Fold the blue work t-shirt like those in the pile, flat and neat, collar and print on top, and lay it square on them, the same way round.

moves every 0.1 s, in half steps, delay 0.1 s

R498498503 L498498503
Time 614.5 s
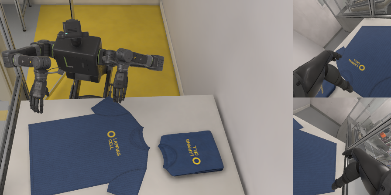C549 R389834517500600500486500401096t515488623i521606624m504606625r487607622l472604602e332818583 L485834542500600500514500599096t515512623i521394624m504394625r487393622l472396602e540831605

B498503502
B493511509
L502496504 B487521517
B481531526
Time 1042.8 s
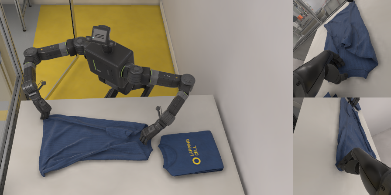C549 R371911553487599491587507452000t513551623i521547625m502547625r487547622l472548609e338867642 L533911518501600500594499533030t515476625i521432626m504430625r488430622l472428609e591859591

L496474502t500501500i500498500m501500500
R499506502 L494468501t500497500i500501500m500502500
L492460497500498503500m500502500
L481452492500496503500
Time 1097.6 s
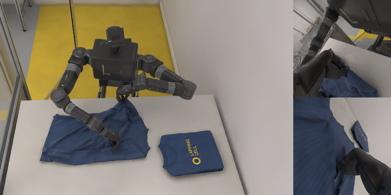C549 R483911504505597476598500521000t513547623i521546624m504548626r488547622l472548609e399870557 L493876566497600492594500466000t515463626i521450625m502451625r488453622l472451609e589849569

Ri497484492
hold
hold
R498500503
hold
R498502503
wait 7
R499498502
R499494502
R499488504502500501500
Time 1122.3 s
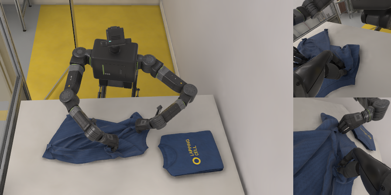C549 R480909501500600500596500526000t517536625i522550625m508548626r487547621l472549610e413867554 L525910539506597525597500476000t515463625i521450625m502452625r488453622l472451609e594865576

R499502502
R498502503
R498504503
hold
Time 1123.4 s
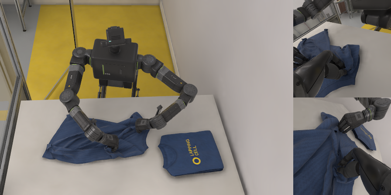C549 R480910501500600499596500526000t517536625i522550625m508548626r487546621l472549610e413868554 L525910539506597525597500476000t515463625i521450625m502452625r488453622l472451609e594865576

L498484503
L498484503
L496486502
R499506502 L496486502
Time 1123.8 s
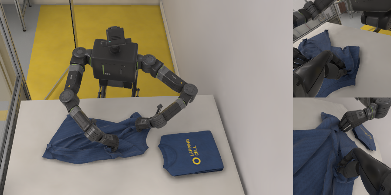C549 R480910501500600499596500527000t517536625i522550625m508548626r487546621l472549610e413868554 L525907539506597525597500476000t515463625i521450625m502452625r488453622l472451609e594864576

L496484502
L499484502
L499486502
L499486502501498498500
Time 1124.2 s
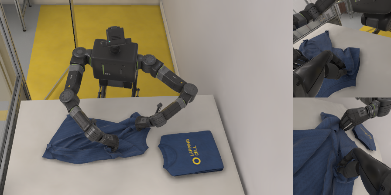C549 R480910501500600499596500526000t517536625i522550625m508548626r487546621l472549610e413868554 L525905539506597525597500476000t515463625i521450625m502452625r488453622l472451609e594863576

L496486502
L495486504
L495486504
L495486504502500501500
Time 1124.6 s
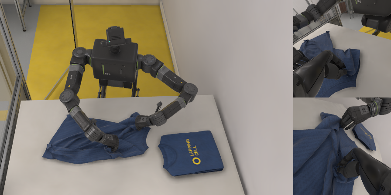C549 R480910501500600499596500526000t517536625i522550625m508548626r487546621l472549610e413868554 L524903539507596526597499477000t515463625i521450625m502452625r488453622l472451609e594863575

L494486505
L494488505
L494486505501500498500
L494486505
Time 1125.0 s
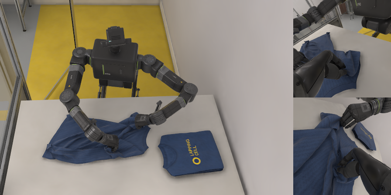C549 R480910501500600499596500526000t517536625i522550625m508548626r487546621l472549610e413868554 L523900540506596527597500477000t515463625i521450625m502452625r488453622l472451609e594862575

L494486505
L494488505
L494488505
L493490507503500500500
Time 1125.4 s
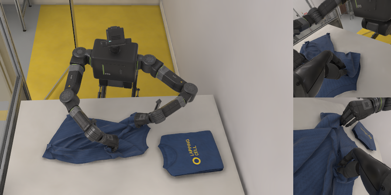C549 R480910501500600499596500526000t517536625i522550625m508548626r487546621l472549610e413868554 L523898541507596527597500477000t515463625i521450625m502452625r488453622l472451609e594862575

L493490507
L493490507
L493488507
L491488506
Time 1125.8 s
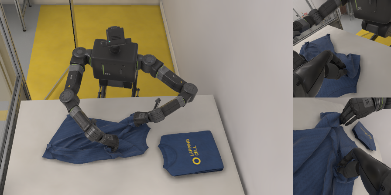C549 R480910501500600499596500526000t517536625i522550625m508548626r487546621l472549610e413868554 L521896542507596528597500477000t515463625i521450625m502452625r488453622l472451609e593861574

L491488506
L491490506
L493490507503500500500
L491490509
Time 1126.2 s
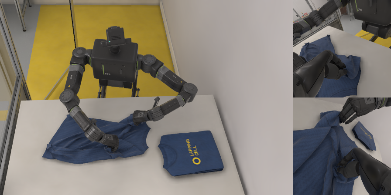C549 R480910501500600499596500526000t517536625i522550625m508548626r487546621l472549610e413868554 L520894543507596528597500477000t515463625i521450625m502452625r488453622l472451609e593861574

L491490509
L490490507
L490490507
L490490507e498490496
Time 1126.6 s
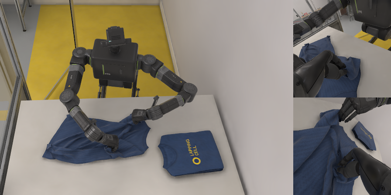C549 R480910501500600499596500526000t517536625i522550625m508548626r487546621l472549610e413868554 L519893544507595529597500477000t515463625i521450625m502452625r488453622l472451609e592860573

L491490509
L491492509
L491492509503500500500
L490492507
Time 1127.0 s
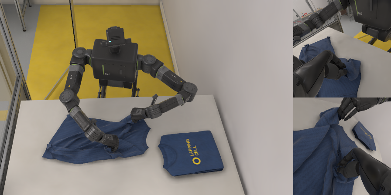C549 R480910501500600499596500526000t517536625i522550625m508548626r487546621l472549610e413868554 L517891546507595529597500477000t515463625i521450625m502452625r488453622l472451609e592859573

L490490507
L490490507
L491490509
L491492509
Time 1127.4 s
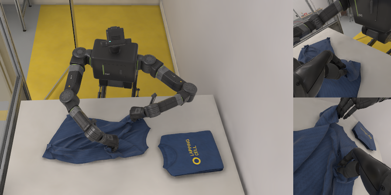C549 R480910501500600499596500526000t517536625i522550625m508548626r487546621l472549610e413868554 L515890547508595531597500477000t515463625i521450625m502452625r488453622l472451609e592858572

L490492507
L490492507
L489492509
L490494510503500500500
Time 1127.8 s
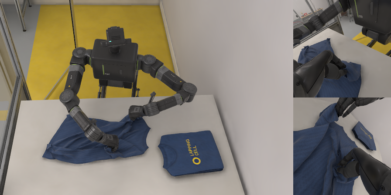C549 R480910501500600499596500526000t517536625i522550625m508548626r487546621l472549610e413868554 L514889548507595531597500477000t515463625i521450625m502452625r488453622l472451609e591858572

L490494510
L491494509
L490492507
L489492509
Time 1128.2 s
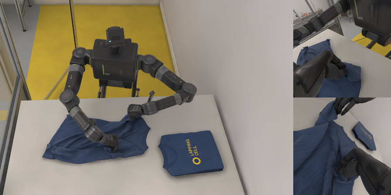C549 R480910501500600499596500526000t517536625i522550625m508548626r487546621l472549610e413868554 L512888550508594532597500477000t515463625i521450625m502452625r488453622l472451609e591858571

L489494509
L489494509
L490494507501500498500
L489494509
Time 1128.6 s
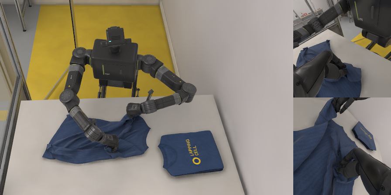C549 R480910501500600499596500526000t517536625i522550625m508548626r487546621l472549610e413868554 L510887551508594532597500477000t515463625i521450625m502452625r488453622l472451609e590858571

L490496510
L490496510502500501500
L490496510
L490496510
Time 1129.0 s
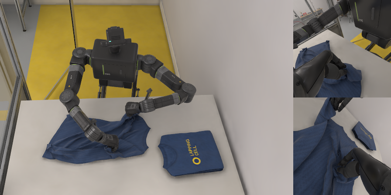C549 R480910501500600499596500526000t517536625i522550625m508548626r487546621l472549610e413868554 L508886553508594533597500477000t515463625i521450625m502452625r488453622l472451609e590857570

L490496510501500498500
L489496509
L489496509
L490496510502500501500
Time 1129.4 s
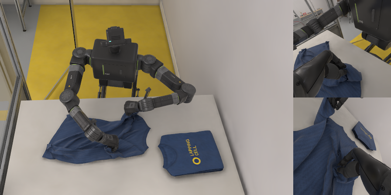C549 R480910501500600499596500526000t517536625i522550625m508548626r487546621l472549610e413868554 L507886555508594533597500476000t515463625i521450625m502452625r488453622l472451609e589857569

L490496510
L490498510503500500500
L487498511
L489500509
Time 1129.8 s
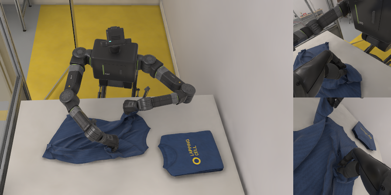C549 R480910501500600499596500526000t517536625i522550625m508548626r487546621l472549610e413868554 L505885556508594534597500477000t515463625i521450625m502452625r488453622l472451609e589857569

L490500510
L490500510501500498500
L490498510
L490498510503500500500
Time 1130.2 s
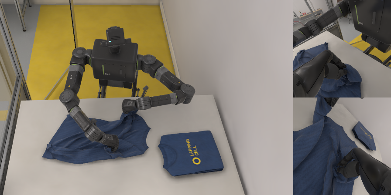C549 R480910501500600499596500526000t517536625i522550625m508548626r487546621l472549610e413868554 L503886558509593535597500476000t515463625i521450625m502452625r488453622l472451609e588858568

L490500510
L490500510
L490500510
L490500510
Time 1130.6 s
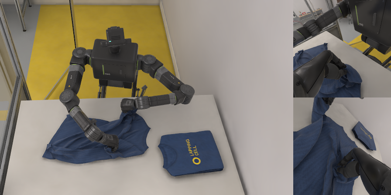C549 R480910501500600499596500526000t517536625i522550625m508548626r487546621l472549610e413868554 L502886560509593536597500476000t515463625i521450625m502452625r488453622l472451609e587858567

L490500510503500500500
L490500510e495494496
L487500511
L489500512
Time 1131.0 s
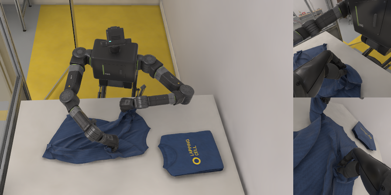C549 R480910501500600499596500526000t517536625i522550625m508548626r487546621l472549610e413868554 L500886562509592538597500476000t515463625i521450625m502452625r488453622l472451609e586858567

L490502510501500498500
L491500509
L490500510503500500500
L490500510
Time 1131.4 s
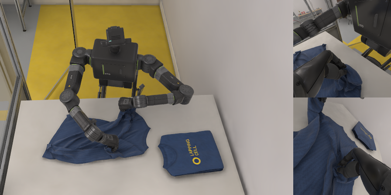C549 R480910501500600499596500526000t517536625i522550625m508548626r487546621l472549610e413868554 L498887563510592538597499476000t515463625i521450625m502452625r488453622l472451609e586857566

L490502510
L490500510
L490500510
L490502510503500500500
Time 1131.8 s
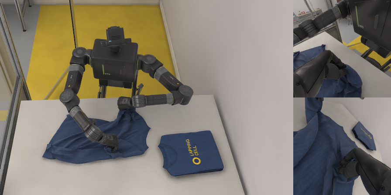C549 R480910501500600499596500526000t517536625i522550625m508548626r487546621l472549610e413868554 L496887565510592539597500476000t515463625i521450625m502452625r488453622l472451609e585858566

L490502510
L492502511
L492500511
L490502510
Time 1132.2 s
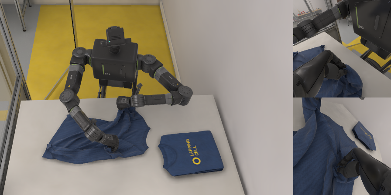C549 R480910501500600499596500526000t517536625i522550625m508548626r487546621l472549610e413868554 L495888567510591540597500476000t515463625i521450625m502452625r488453622l472451609e584858565

L490502510501500498500
L490502510503500500500
L492500511
L492500511
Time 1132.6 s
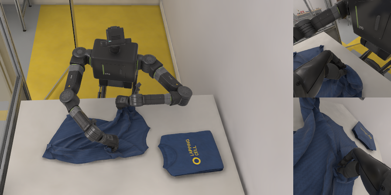C549 R480910501500600499596500526000t517536625i522550625m508548626r487546621l472549610e413868554 L493888569510591541597500476000t515463625i521450625m502452625r488453622l472451609e583859564

L490502510501500498500
L490502510
L490502510
L492502511502500501500
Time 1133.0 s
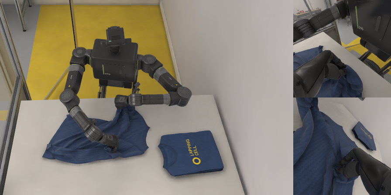C549 R480910501500600499596500526000t517536625i522550625m508548626r487546621l472549610e413868554 L492889571511590542597499476000t515463625i521450625m502452625r488453622l472451609e582859563

L492502511
L492502511503500500500
L492502511
L492504511
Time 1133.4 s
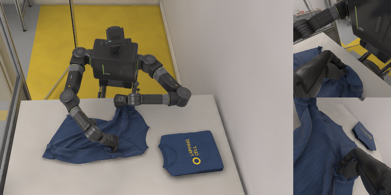C549 R480910501500600499596500526000t517536625i522550625m508548626r487546621l472549610e413868554 L490890573510590543597500476000t515463625i521450625m502452625r488453622l472451609e582860563

L492504511
L492504511503500500500
L492504511
L493504510
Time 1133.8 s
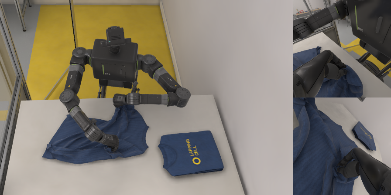C549 R480910501500600499596500526000t517536625i522550625m508548626r487546621l472549610e413868554 L489891575511589544597500476000t515463625i521450625m502452625r488453622l472451609e581860562

L493504510
L493504510501500498500
L492504511
L492504511503500500500
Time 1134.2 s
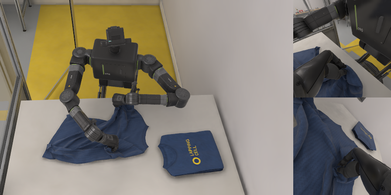C549 R480910501500600499596500526000t517536625i522550625m508548626r487546621l472549610e413868554 L488892576511589544597500476000t515463625i521450625m502452625r488453622l472451609e580861562

L493504510
L495506511
L495506511
L495506511503500500500e497498498
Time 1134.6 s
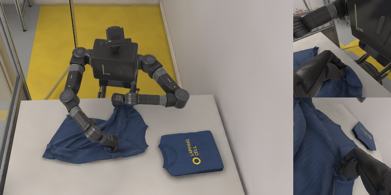C549 R480910501500600499596500526000t517536625i522550625m508548626r487546621l472549610e413868554 L487893578511588546597500476000t515463625i521450625m502452625r488453622l472451609e579862561

L493506510
L493506510
L493506510
L495506511501500498500
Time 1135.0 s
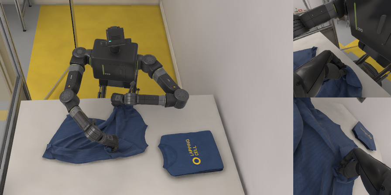C549 R480910501500600499596500526000t517536625i522550625m508548626r487546621l472549610e413868554 L486895580511588547597500476000t515463625i521450625m502452625r488453622l472451609e579862561

L495506511
L495506511503500500500
hold
L498502503
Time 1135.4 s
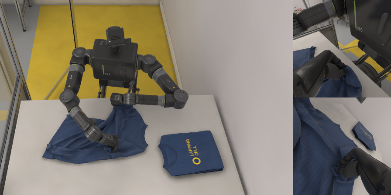C549 R480910501500600499596500526000t517536625i522550625m508548626r487546621l472549610e413868554 L485896582512587547597500476000t515463625i521450625m502452625r488453622l472451609e578863560

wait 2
L499498502
R496504502
R496500502 L499500502
R498494503 L499502502
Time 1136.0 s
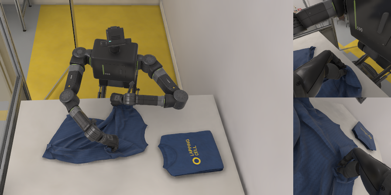C549 R480910501500600499596500526000t517536625i522550625m508548626r487546621l472549610e413868554 L485896582512587548597500476000t515463625i521450625m502452625r488453622l472451609e578863560

R498486503 L498506503
R498478503 L499508504
R498472506 L499512504
R497470510 L499514504
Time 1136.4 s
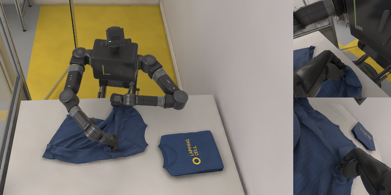C549 R479908501500600500596500526000t517536625i522550625m508548626r487546621l472549610e413867554 L485898582512587548597500476000t515463625i521450625m502452625r488453622l472451609e578864561

R497474515 L498518503497500500500
R496478519502502501500 L498520503
R496482529 L496520505
R495484538500500500500 L498518506
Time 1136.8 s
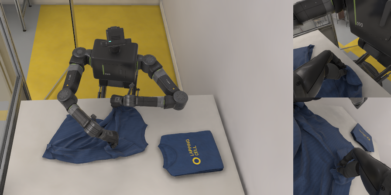C549 R479903504499600500597501526000t517536625i522550625m508548626r487546621l472549610e410866554 L485902583512587547597500476000t515463625i521450625m502452625r488453622l472451609e578865561

R492488546 L499514504
R493490547e460504508 L499510502
R493496544 L499504502
R493500540
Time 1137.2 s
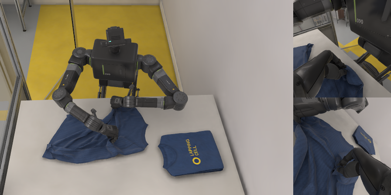C549 R478901513499600500597501526000t517536625i522550625m508548626r487546621l472549610e402867555 L485905583512587547597500476000t515463625i521450625m502452625r488453622l472451609e579867561

R493508537
R494512533
R495516531
R496516526
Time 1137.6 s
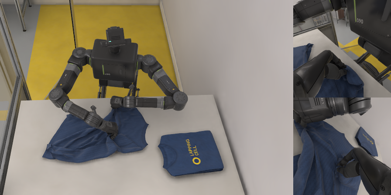C549 R477903519500600500597500526000t517536625i522550625m508548626r487546621l472549610e397869557 L485905583512587547597500476000t515463625i521450625m502452625r488453622l472451609e579867561

R496516522
R495514516
R495510514
R497506510
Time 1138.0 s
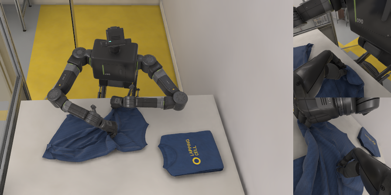C549 R476906523499600500597501526000t517536625i522550625m508548626r487546621l472549610e394872559 L485905583512587547597500476000t515463625i521450625m502452625r488453622l472451609e579867561

hold
R499500504
hold
hold
R499498502
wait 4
R499498502
R496498502 L496498502 B500500502
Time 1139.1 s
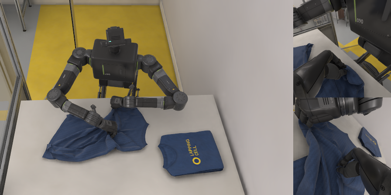C549 R476907524500600500597500526000t517536625i522550625m508548626r487546621l472549610e393872559 L485905583512587547597500476000t515463625i521450625m502452625r488453622l472451609e579867561

R492498501500502500500 L493498503500502500500 B500500504
R486498502 L492498501 B500501506
R483498503500504500500 L490498500500504500500 B500501507
R480498503500504500500 L489498502 B500501509
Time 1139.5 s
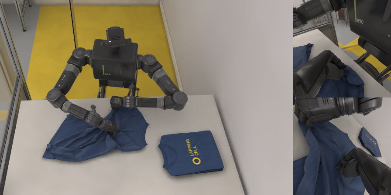C549 R476907524500600500596500526000t517536625i522550625m508548626r487546621l472549610e393872559 L485905583512587547597500476000t515463625i521450625m502452625r488453622l472451609e578868562

R476498502500506500500 L486498502500504500500 B501501511
R470498503500506500500 L483498503500506500500 B501502513
R468498504500506500500 L482500502500508500500 B500502514
R465498504500506500500 L479500502500508500500 B500502515
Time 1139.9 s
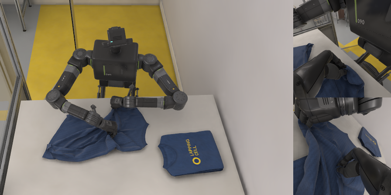C549 R476907524500600500597500526000t517536625i522550625m508548626r487546621l472549610e392873557 L485905583512587547597500476000t515463625i521450625m502452625r488453622l472451609e579868563

R464498506500508500500e465496514 L478498504500506500500e473496483 B501502517
R460500503500508500500 L476498502499508502500 B501502519
R458498504500508500500 L476498500499508502500 B500502520
R455498504500510500500 L474498501500510500500 B500503521
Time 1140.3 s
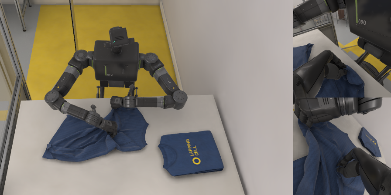C549 R476907524500600500597500526000t517536625i522550625m508548626r487546621l472549610e390873555 L485905583511588547597500476000t515463625i521450625m502452625r488453622l472451609e578868564

R454496506500510500500 L472498502500510500500 B501503521
R452498505500510500500 L472498502500510500500 B501503522
R450498504500510500500 L470500501500510500500 B501502523
R449498505500510500500 L472498502500510500500 B500502523
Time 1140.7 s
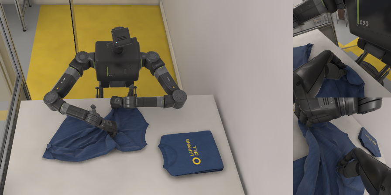C549 R476907524500600500597500526000t517536625i522550625m508548626r487546621l472549610e389873554 L485905583512587547597500476000t515463625i521450625m502452625r488453622l472451609e578869566

R449498505502510501500 L470498501500510500500 B500503524
R449498505502510501500 L470498503498510499500 B501503524
R450498504500510500500e454492526 L472498502499510502500 B501503524
R450500504500510500500 L472498502499510502500 B501503523
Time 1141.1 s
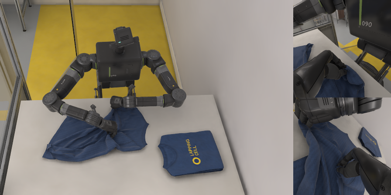C549 R476907524500600500597500526000t517536625i522550625m508548626r487546621l472549610e388873552 L484905583512587547597500476000t515463625i521450625m502452625r488453622l472451609e577869569

R451498506500510500500 L472498502500510500500 B501503523
R451496506500510500500 L472498502500510500500e462494480 B500503523
R452498505500510500500 L472498502500510500500 B500503522
R455498504499510502500 L473498503500510500500 B501502521
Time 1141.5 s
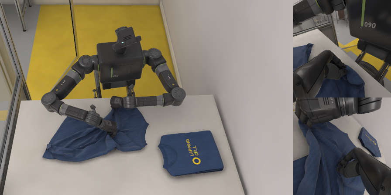C549 R476907524500600500597500526000t517536625i522550625m508548626r487546621l472549610e387872550 L484905583511587547597500476000t515463625i521450625m502452625r488453622l472451609e576869572

R458498504499510502500 L476498502500510500500 B501502521
R459498502500510500500 L477500501500508500500 B500502520
R464498506502508501500 L479498502499508502500 B500502518
R465498507502506501500 L480498503499508502500 B501502516
